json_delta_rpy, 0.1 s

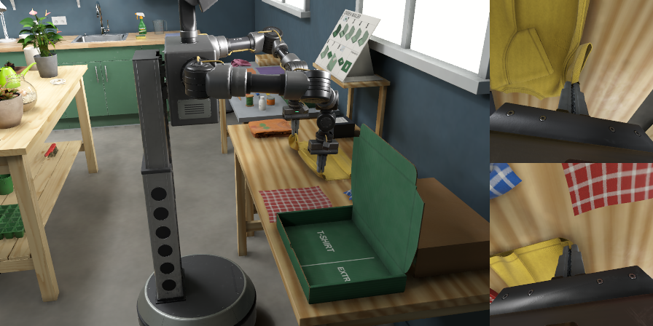R 533 -153 869, -7 0 -100, -100 -1 7, 3. L 506 158 917, 0 0 -100, -100 0 0, 3. Base. Camera -3 -1778 1658, 13 90 -41, 99 -15 -2

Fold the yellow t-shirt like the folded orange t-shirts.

{"right": {"position": {"x": 4.2, "y": 0.0, "z": 1.6}, "rotation": {"roll": 0.0, "pitch": 0.6, "yaw": 0.0}, "grip": 0.05}, "left": {"position": {"x": 9.6, "y": 0.1, "z": 3.6}, "grip": 0.06}}
